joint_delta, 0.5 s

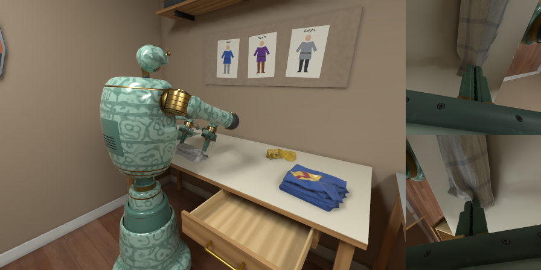R joints 74 22 -87 82 138 -121 11, 396 -104 862, -52 -1 -85, 85 0 -52, 2. L joints 63 23 -70 83 138 -138 22, 396 115 864, -53 -2 -85, -85 0 53, 2. Torso joints 331. Base. Camera -505 -886 1320, 72 63 -29, 66 -75 -1

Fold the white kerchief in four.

R487354497139568399356501 L525359510144506434344498 B500500500
